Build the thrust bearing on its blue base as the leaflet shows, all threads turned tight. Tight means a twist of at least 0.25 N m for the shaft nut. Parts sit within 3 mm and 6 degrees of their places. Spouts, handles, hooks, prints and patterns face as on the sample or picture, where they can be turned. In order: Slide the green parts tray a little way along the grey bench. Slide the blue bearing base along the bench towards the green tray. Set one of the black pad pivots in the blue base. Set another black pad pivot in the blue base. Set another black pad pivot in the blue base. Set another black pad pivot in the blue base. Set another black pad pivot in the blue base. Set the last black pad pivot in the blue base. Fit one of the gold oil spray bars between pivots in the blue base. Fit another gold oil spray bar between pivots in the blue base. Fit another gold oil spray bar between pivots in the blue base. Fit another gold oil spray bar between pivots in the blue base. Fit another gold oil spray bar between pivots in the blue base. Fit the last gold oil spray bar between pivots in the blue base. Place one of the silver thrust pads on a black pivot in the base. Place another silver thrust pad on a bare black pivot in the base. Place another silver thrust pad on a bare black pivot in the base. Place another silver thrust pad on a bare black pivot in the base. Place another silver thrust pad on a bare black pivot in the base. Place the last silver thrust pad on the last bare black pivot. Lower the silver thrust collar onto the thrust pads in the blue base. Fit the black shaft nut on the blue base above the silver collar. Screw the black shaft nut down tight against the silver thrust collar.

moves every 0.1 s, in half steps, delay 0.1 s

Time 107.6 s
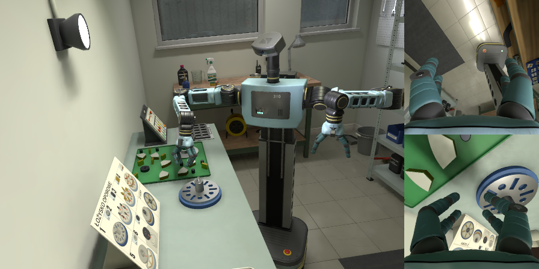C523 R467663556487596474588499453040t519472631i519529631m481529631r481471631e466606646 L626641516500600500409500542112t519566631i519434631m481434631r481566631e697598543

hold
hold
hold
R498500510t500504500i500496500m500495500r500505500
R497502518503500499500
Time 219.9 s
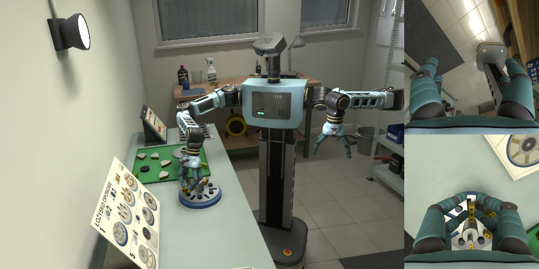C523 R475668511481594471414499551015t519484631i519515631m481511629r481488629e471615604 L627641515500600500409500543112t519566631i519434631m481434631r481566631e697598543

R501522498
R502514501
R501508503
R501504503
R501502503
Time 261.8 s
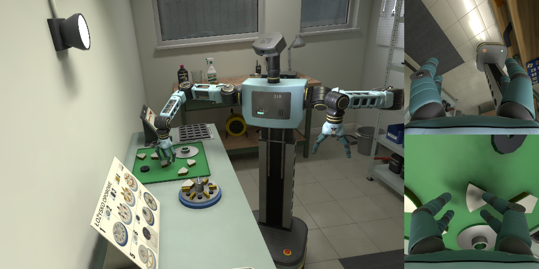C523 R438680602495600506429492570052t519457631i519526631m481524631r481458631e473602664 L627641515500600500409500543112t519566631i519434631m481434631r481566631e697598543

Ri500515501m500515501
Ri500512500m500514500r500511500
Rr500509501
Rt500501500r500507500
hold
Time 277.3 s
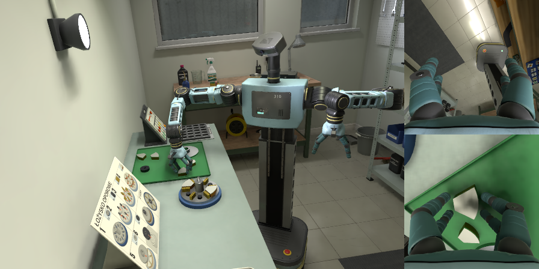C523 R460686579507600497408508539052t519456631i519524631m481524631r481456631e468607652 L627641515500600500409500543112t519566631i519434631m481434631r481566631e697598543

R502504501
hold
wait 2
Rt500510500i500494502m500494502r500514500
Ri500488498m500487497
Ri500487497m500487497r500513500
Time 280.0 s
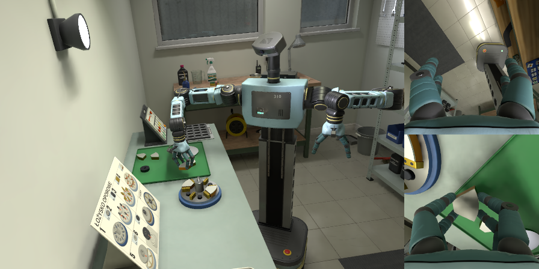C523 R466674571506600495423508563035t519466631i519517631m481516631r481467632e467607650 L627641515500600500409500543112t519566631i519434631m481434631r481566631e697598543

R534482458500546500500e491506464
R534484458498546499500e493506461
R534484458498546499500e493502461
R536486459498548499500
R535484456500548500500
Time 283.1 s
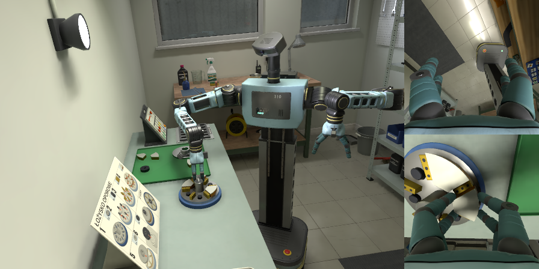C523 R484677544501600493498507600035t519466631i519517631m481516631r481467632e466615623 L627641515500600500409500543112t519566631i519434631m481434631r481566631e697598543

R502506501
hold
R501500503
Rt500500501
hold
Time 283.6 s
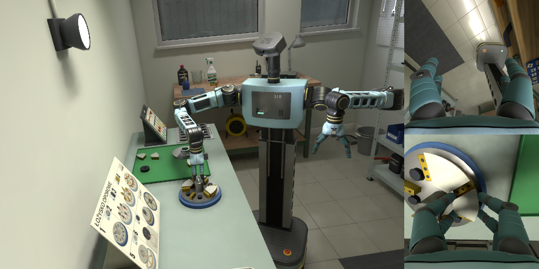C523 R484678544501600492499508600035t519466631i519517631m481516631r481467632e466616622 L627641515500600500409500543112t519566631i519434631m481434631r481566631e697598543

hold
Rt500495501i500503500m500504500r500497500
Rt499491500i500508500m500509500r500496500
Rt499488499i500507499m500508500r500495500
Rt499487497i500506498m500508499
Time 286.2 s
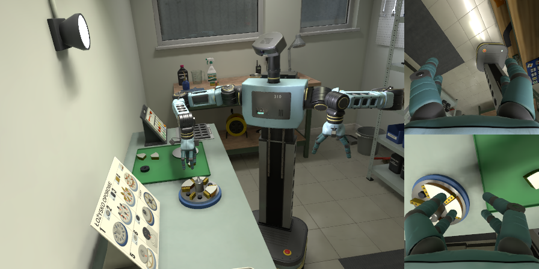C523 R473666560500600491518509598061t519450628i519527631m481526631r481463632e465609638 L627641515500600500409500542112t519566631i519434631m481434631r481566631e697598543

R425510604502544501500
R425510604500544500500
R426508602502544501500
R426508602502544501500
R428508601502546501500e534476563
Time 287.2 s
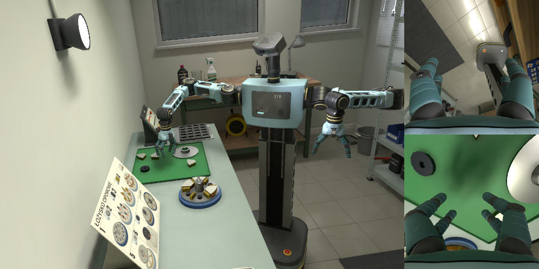C523 R440670604495600494575508565061t519450628i519527631m481527631r481462631e478598672 L627641515500600500409500543112t519566631i519434631m481434631r481566631e697598543

R425510601502540501500
R431514596501536503500
R439516584501530503500e509504511
R452520566501524503500
R464524548502518501500
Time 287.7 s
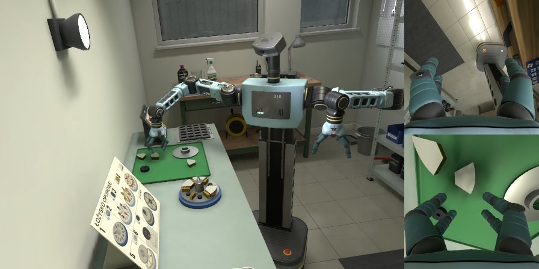C523 R424673625493600496590508542061t519450628i519527631m481527631r481462631e482595676 L627641515500600500409500543112t519566631i519434631m481434631r481566631e697598543

R479526530502512501500
R491526516
R498520506
R502514501
R503508499
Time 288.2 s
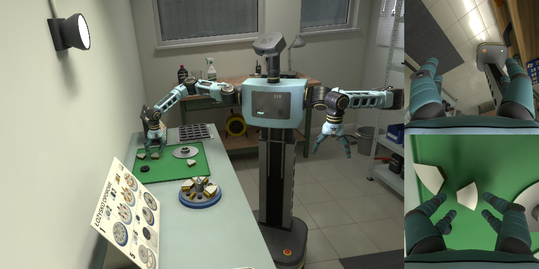C523 R420679630493600497593508536061t519450628i519527631m481527631r481462631e481597675 L627641515500600500409500543112t519566631i519434631m481434631r481566631e697598543

hold
hold
R502500501
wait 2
Rt499503502i500497500m500497500r500494500
Rt499505503
hold
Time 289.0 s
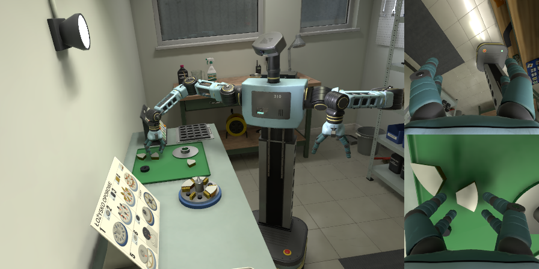C523 R420680630492600497593508536060t519450629i519526631m481527631r481461631e481597675 L627641515500600500409500543112t519566631i519434631m481434631r481566631e697598543

Rt500504501i500499500
hold
hold
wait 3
R501510503500502500500
R499522504
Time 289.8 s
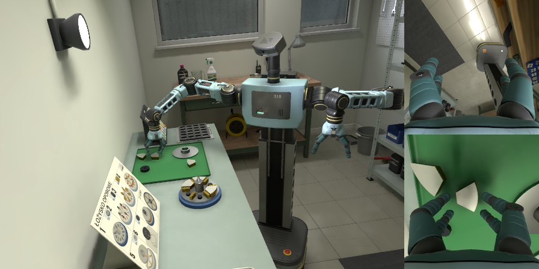C523 R420680630492600497593508536052t519456631i519524631m481524631r481456631e481597675 L627641515500600500409500543112t519566631i519434631m481434631r481566631e697598543

R499530504
R499530504
R501524503
R502518501
R502510501
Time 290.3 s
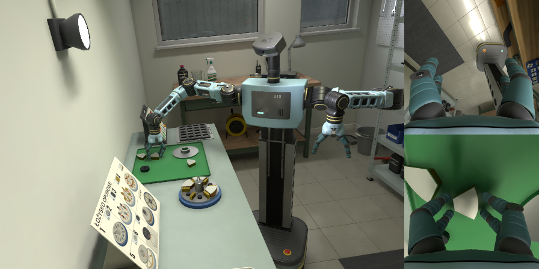C523 R420686630493600497593508535052t519456631i519524631m481524631r481456631e479598673 L627641515500600500409500543112t519566631i519434631m481434631r481566631e697598543

hold
hold
hold
Rt500510500i500491500m500493500r500508500
Ri500488497m500487497r500514500
Ri500487497m500487497r500514500
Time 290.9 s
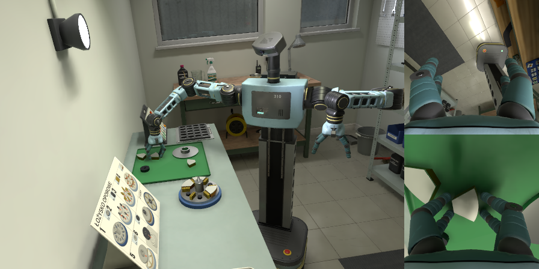C523 R420687630492600497593508535044t519460631i519521631m481522631r481459631e479598673 L627641515500600500409500543112t519566631i519434631m481434631r481566631e697598543

Rt500506500i500487496m500487497r500512500
Rt500507500i500486495m500487496r500513499
Rt500510500m500486495r500514498
Rt499512500
Rt499514499m500488495
Rt498514498
Rt498515497
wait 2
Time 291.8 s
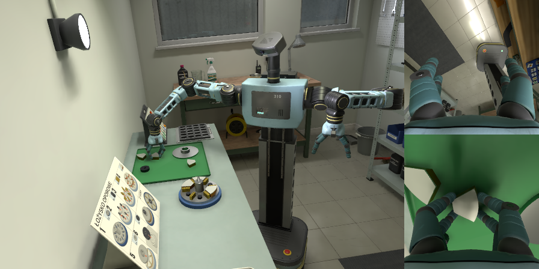C523 R420687630492600497593508535034t518466632i519516630m481516631r481466632e479598673 L627641515500600500409500543112t519566631i519434631m481434631r481566631e697598543

R503490502t500499500
R503482502t500499499
R502466501
R505454496t500502499
R521444480t499506499i500489496m500489496r500515498
R537444460500498500500t499509499
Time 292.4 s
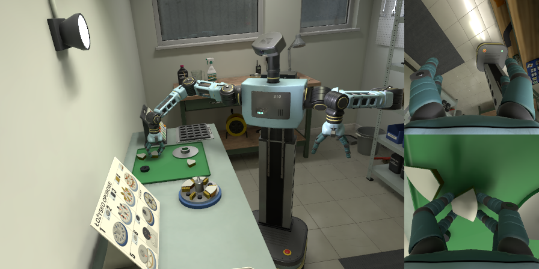C523 R420683630492600497593508535036t519463631i519515630m481515630r481465632e480597674 L627641515500600500409500543112t519566631i519434631m481434631r481566631e697598543

R560454435e505498506
R575468416500496500500
R586478404498496499500t500503501
R588482401498494499500t499504501
R590486399498494499500t499506501
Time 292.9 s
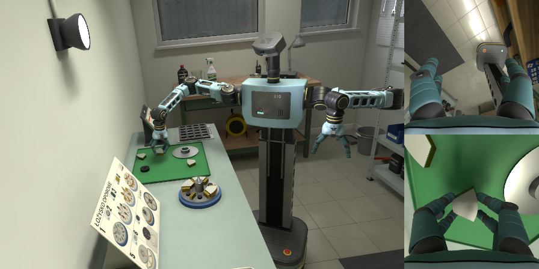C523 R432675616492600497593508537035t519464631i519515630m481515630r481465632e481596675 L627641515500600500409500542112t519566631i519434631m481434631r481566631e697598543

R590488399498494499500t498509500
R590488399498494499500t498510499
R588486401498494499500t498512498
R588486401498494499500
R588486401498494499500
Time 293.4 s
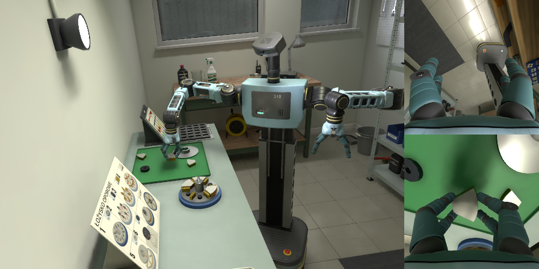C523 R450672594493600497591508540035t518465632i519515631m481516631r481465632e475599667 L627641515500600500409500543112t519566631i519434631m481434631r481566631e697598543

R588486401500494500500
R588488401500494500500
R588488401498494499500
R588486401498494499500e475534395
R588486401498494499500e483530388
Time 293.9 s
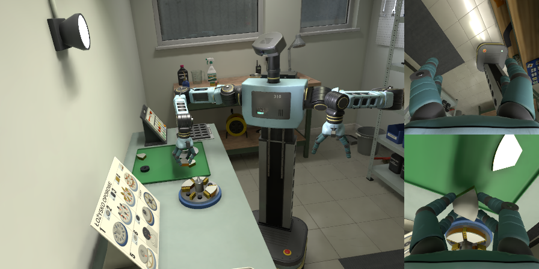C523 R469670572493600497589508544034t518466632i519516631m481516631r481466632e467607650 L627641515500600500409500543112t519566631i519434631m481434631r481566631e697598543

R588486401499494502500e490526381
R587488402497494501500
R586488404497494501500
R580492412
R572496421498496499500
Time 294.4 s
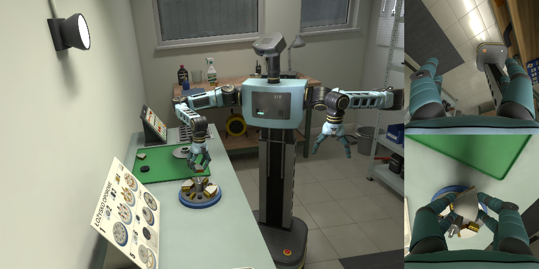C523 R488668550493600496587508548034t518466632i519516631m481516631r481466632e466613624 L627641515500600500409500543112t519566631i519434631m481434631r481566631e697598543

R558504438
R545512453
R527520472
R514522488
R504520498
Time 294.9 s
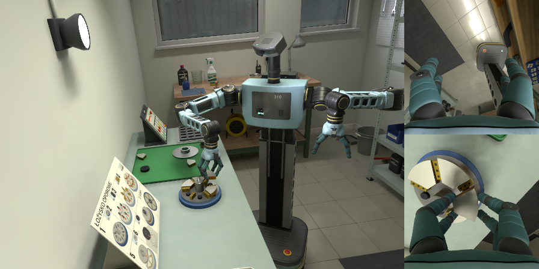C523 R500670536493600496586508550034t518466632i519516631m481516631r481466632e470616608 L627641515500600500409500543112t519566631i519434631m481434631r481566631e697598543

R502512501
R501506503500498500500
R501502503
hold
hold
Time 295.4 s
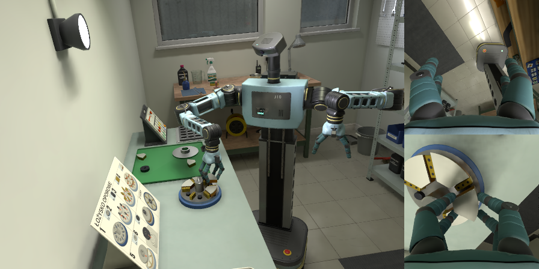C523 R500673536494600496586508550034t518466632i519516631m481516631r481466632e470618607 L627641515500600500409500543112t519566631i519434631m481434631r481566631e697598543

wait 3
R502502504
R501508506499502502500
R501512506
R501512503
R499510502
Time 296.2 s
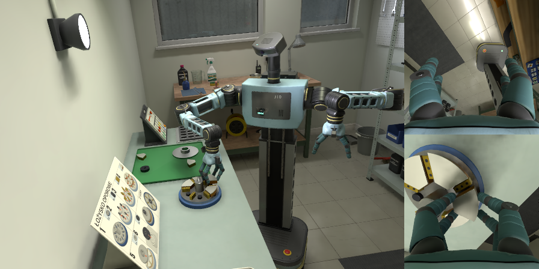C523 R501675536493600496586508550034t518466632i519516631m481516631r481466632e470618607 L627641515500600500409500543112t519566631i519434631m481434631r481566631e697598543

R497506501
R496504499
R496504499
R497506501
R499506502
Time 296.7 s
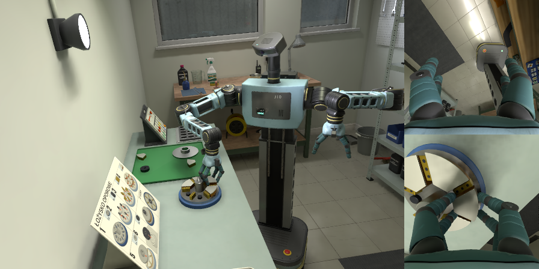C523 R500677536493600496586508550034t518466632i519516631m481516631r481466632e471619607 L627641515500600500409500543112t519566631i519434631m481434631r481566631e697598543

hold
hold
hold
Rt500488500i500509500m500509500r500490500
Rt500482498i500507499m500507499r500485499
Rt500477497r500484499
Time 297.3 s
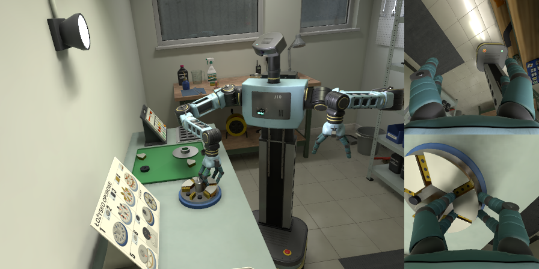C523 R500678536493600496586508550040t518462632i519519631m481519631r481464632e471620607 L627641515500600500409500543112t519566631i519434631m481434631r481566631e697598543

R501500503t500480495i500508499m500509499r500485498
Rt500490497i500506500m500505500r500497499
Rt500494499i500503501m500503501r500504501
R495498497t499497500
Rt500496500r500504501
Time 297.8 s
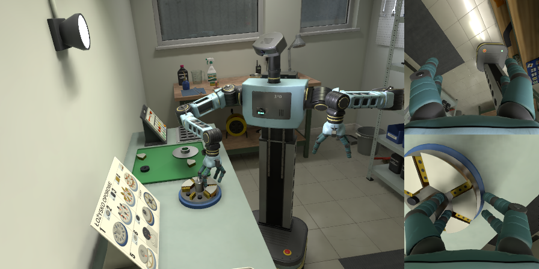C523 R500679536493600496587508549064t519447629i519527630m481527630r481454631e471620607 L627641515500600500409500543112t519566631i519434631m481434631r481566631e697598543

R497500498t500495499
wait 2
R498494499
R498484499
R498466499
R497448501
R493438514501500498500
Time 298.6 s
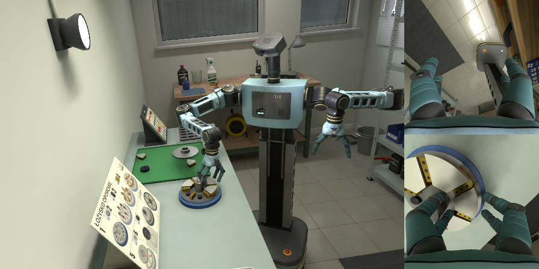C523 R500677536493600496587508549064t519446629i519526631m481527631r481456632e471619607 L627641515500600500409500543112t519566631i519434631m481434631r481566631e697598543

R486438534501502498500
R472456565502508497500
R460480592503512495500
R450500611505514493500
R446510616506516492500
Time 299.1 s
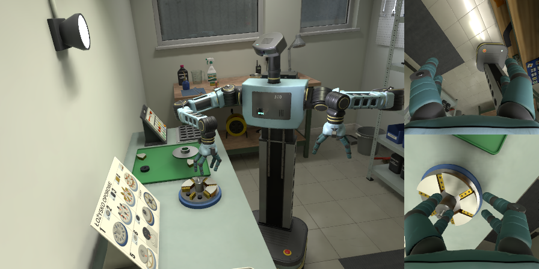C523 R496666545495600496589507545068t519442629i519526631m481527631r481456632e467615617 L627641515500600500409500542112t519566631i519434631m481434631r481566631e697598543

R446514616504518491500
R447514614504520491500
R449516616506520492500
R449516616506520492500
R450516614505518493500
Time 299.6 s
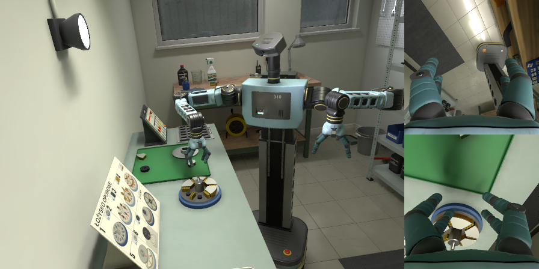C523 R484669569501600499594500533068t519442629i519526631m481527631r481456632e466609644 L627641515500600500409500543112t519566631i519434631m481434631r481566631e697598543

R451516612503518492500
R455518603502514494500
R459520591502512494500
R470524572502510497500e532480552
R476528552502508497500
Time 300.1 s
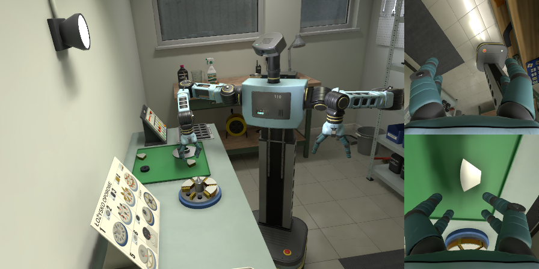C523 R474673592506600500597494521068t519442629i519526631m481527631r481456632e474599666 L627641515500600500409500543112t519566631i519434631m481434631r481566631e697598543

R488528531
R493526517
R498520506
R501514503
R502508501
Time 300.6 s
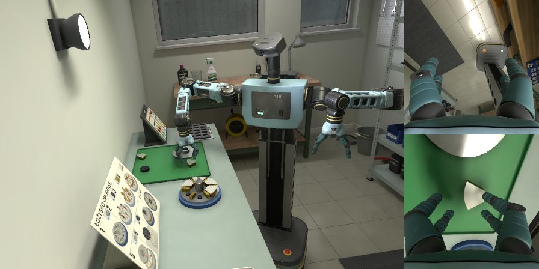C523 R471679599508600501598492518068t519442629i519526631m481527631r481456632e477598670 L627641515500600500409500543112t519566631i519434631m481434631r481566631e697598543

R502504501
R502502501
hold
hold
hold
